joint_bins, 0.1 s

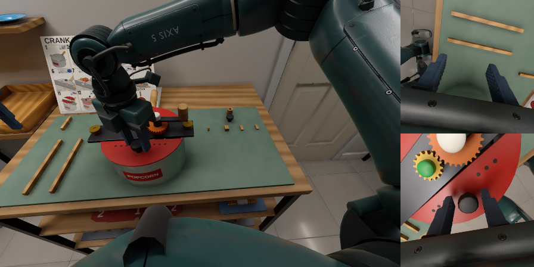R joints 116 1 -108 89 -62 75 117, 399 69 999, -1 0 -100, -61 -80 1, 41. L joints 127 61 -122 97 -73 89 112, 456 352 1034, 0 -1 -100, 99 -15 0, 60. Torso joints 373. Base. Head -13 46. Camera 108 -18 1302, 68 -16 -72, -23 -97 0

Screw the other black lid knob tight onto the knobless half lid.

132 128 132 125 132 134 126 94 128 128 128 128 128 128 128 140 128 128 128 128 128 128
